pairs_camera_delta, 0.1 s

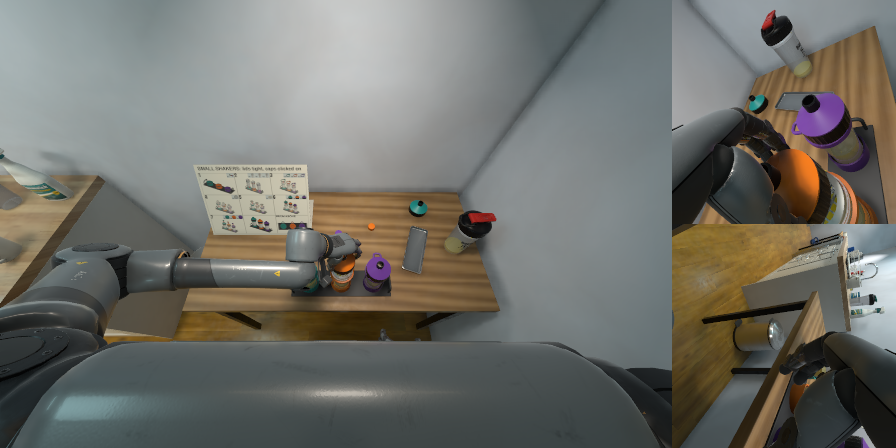R 192 353 665, -1 -9 100, -100 2 0, 87, tips 17 -5 124, 28 98 125, 6 98 125, -17 98 121. L 22 111 685, -1 53 85, -84 46 -30, 69, tips 17 -3 124, 27 -88 125, 6 -90 125, -14 -43 56. Base. Head 0 58. Camera 1650, 0 -53 -85

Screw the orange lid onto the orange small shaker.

R: position x=-32 y=-18 z=+8 rotation rx=+8.5 ry=-2.6 rz=-3.1 grip=-1 thumb thumb_x=+0 thumb_y=+0 thumb_z=+0 index index_x=+0 index_y=+0 index_z=+0 middle middle_x=+0 middle_y=+0 middle_z=+0 ring ring_x=+0 ring_y=+0 ring_z=+0 | L: position x=-4 y=+8 z=+1 rotation rx=+0.0 ry=-7.0 rz=-11.2 grip=-14 thumb thumb_x=+2 thumb_y=-33 thumb_z=-3 index index_x=-1 index_y=+16 index_z=+0 middle middle_x=+0 middle_y=+16 middle_z=-2 ring ring_x=+0 ring_y=+0 ring_z=+0 | base forward=+0 left=+0 turn_left=+0.0
